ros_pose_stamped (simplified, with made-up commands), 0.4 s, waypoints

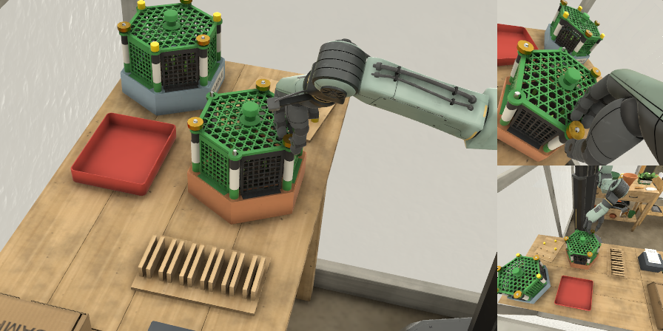R 342 -356 187, -1 -1 -100, -34 -94 1, 28, tips 20 33 149, 31 80 150, 8 80 149, -13 52 68. Camera 1018 432 1038, -44 -60 -67, -82 57 3
pose: {position: {x: 0.3416, y: -0.3558, z: 0.1874}, orientation: {x: 0.985, y: -0.174, z: -0.003, w: 0.005}}
gripper: {position: 0.0280}
thumb: {thumb_x: 0.0198, thumb_y: 0.0326, thumb_z: 0.1486}
index: {index_x: 0.0309, index_y: 0.0797, index_z: 0.1499}
middle: {middle_x: 0.0081, middle_y: 0.0796, middle_z: 0.1492}
ring: {ring_x: -0.0135, ring_y: 0.0519, ring_z: 0.0678}

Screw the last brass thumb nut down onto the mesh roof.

pose: {position: {x: 0.3413, y: -0.3558, z: 0.1882}, orientation: {x: 0.994, y: 0.106, z: 0.001, w: 0.009}}
gripper: {position: 0.0360}
thumb: {thumb_x: 0.0198, thumb_y: 0.0286, thumb_z: 0.1486}
index: {index_x: 0.0309, index_y: 0.0833, index_z: 0.1498}
middle: {middle_x: 0.0080, middle_y: 0.0836, middle_z: 0.1492}
ring: {ring_x: -0.0134, ring_y: 0.0488, ring_z: 0.0784}
